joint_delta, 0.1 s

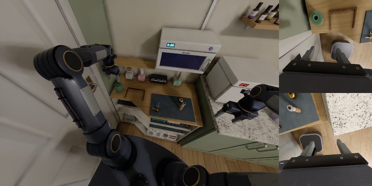R joints 21 15 10 97 -25 66 -1, 427 -350 276, -1 0 -100, 0 -100 0, 77. L joints 14 21 -6 83 -18 70 -15, 460 412 284, -1 0 -100, 0 -100 0, 74. Torso joints 519. Base. Camera 42 28 786, 57 23 -79, 37 -93 0

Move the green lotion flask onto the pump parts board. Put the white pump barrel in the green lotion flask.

R458560505489478474569460 L525578497442510470482475 B500500500
